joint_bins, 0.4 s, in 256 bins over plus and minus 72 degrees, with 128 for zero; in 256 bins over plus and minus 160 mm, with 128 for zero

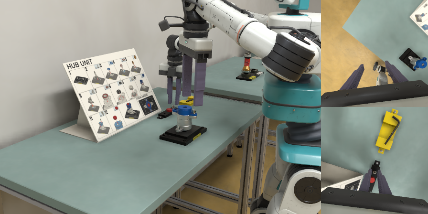R joints 104 32 -121 90 -77 67 -30, 505 -184 45, 0 0 -100, -99 14 0, 22. L joints 122 80 -96 119 108 -109 -108, 337 368 238, 0 0 -100, 50 -86 0, 80. Torso joints 383. Base. Camera 182 1353 531, 23 -92 -31, -97 -25 2

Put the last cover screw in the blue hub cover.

125 128 127 128 127 125 130 44 128 128 128 128 128 128 128 160 128 128 128 128
